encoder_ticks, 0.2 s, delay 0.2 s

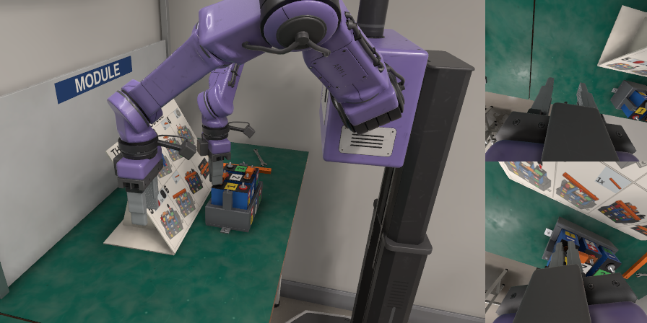R joints 129 -12 41 102 -31 -44 52, 391 41 934, 0 0 -100, 51 -86 0, 9. L joints 149 43 11 110 -39 -64 43, 467 337 1013, 0 0 -100, -3 -100 0, 46. Torso joints 820. Base. Camera 195 943 1435, 12 -89 -44, -99 -15 3
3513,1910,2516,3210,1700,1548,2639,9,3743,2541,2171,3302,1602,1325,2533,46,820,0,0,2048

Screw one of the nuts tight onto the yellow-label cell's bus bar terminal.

3508,1913,2521,3208,1692,1542,2620,7,3743,2541,2172,3302,1602,1325,2532,46,820,0,0,2048
